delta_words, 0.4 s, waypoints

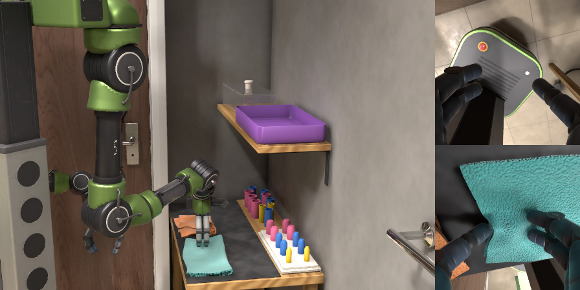R -47 717 1647, 1 99 -10, 10 -10 -99, 40, tips 0 -28 144, 12 29 146, -12 29 146. L -367 777 1700, 0 100 0, 98 0 -18, 56, tips 0 37 145, 12 -36 147, -12 -36 146. Base. Camera 1480, 0 24 97, 100 0 0

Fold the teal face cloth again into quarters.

R down 1 near 6 tipnear 1 close 27t500514497i500488498m500488498 L right 0i500499500m500500500
